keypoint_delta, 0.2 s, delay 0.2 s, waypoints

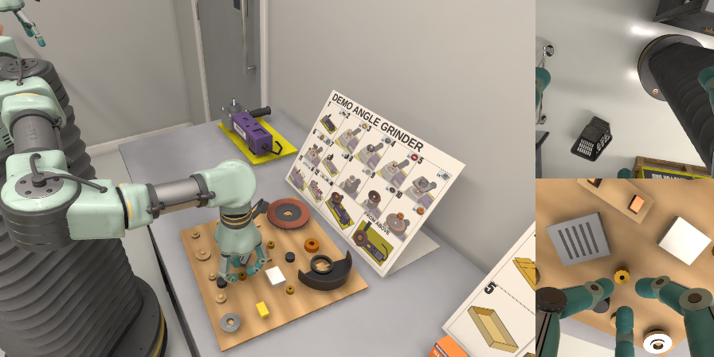R -60 612 476, 0 100 -1, 45 -1 -90, 24, tips 0 -20 146, 17 10 146, -17 10 146. L -786 325 1147, 0 100 0, 95 0 -32, 142, tips 0 82 147, 71 -41 147, -71 -41 147. Base. Camera 663, 0 61 79, 100 0 0

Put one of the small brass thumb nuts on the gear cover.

R502507509493499503505500499i501500500m500500500 L499500500501500500501500500 B500500500
